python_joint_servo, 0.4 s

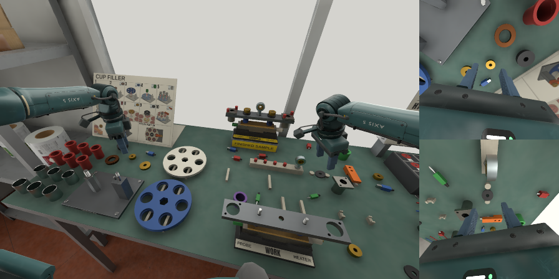R joints 96 28 -109 62 -95 83 -70, 609 -282 81, 8 -30 -95, 97 25 1, 53. L joints 106 55 -123 68 -73 75 131, 529 448 76, 0 -1 -100, 84 54 -1, 48. Torso joints 400. Base. Camera 114 19 482, 78 17 -60, 22 -98 0
right.servo_j([1.672, 0.493, -1.907, 1.085, -1.657, 1.456, -1.214])
right.gripper.move(0.053)
left.servo_j([1.842, 0.955, -2.146, 1.184, -1.278, 1.313, 2.285])
left.gripper.move(0.048)
torso.move(0.400)
base.move(0.000, 0.000, 0.000)

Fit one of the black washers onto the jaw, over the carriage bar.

left.servo_j([1.842, 0.959, -2.149, 1.183, -1.288, 1.305, 2.311])
